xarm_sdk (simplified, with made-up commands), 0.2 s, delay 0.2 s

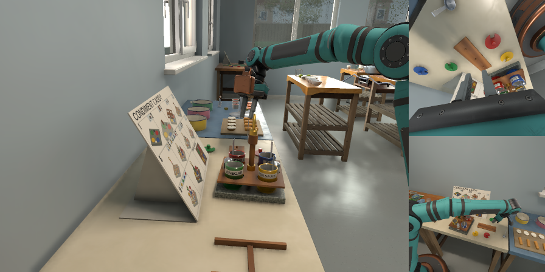R 567 -504 148, 15 40 -90, -94 34 0, 24. Camera 503 576 408, 20 -93 -31, -98 -21 1
arm.set_servo_cartesian([566.9, -503.7, 147.9, -179.9, 25.3, -109.7])
arm.set_gripper_position(183)

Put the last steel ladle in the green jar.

arm.set_servo_cartesian([564.0, -602.7, 134.2, -179.9, 20.7, -99.4])
